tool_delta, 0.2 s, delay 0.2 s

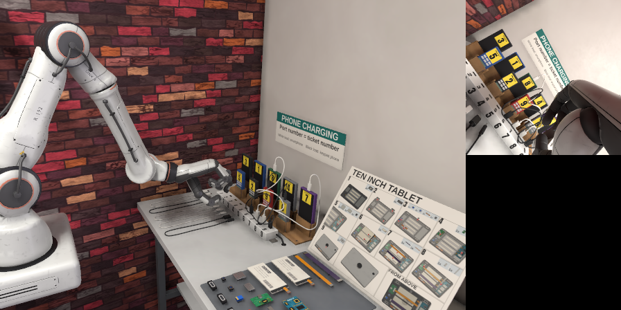R -13 529 1127, 67 74 -4, 64 -55 53, 7, tips 24 46 154, 25 88 156, 9 62 105, -14 57 94, -31 56 85. Base. Camera 662, 1 32 95, 100 -3 0

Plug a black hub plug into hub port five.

R532482502519509550499t500501500i500498500m500500500r500500500l500500500
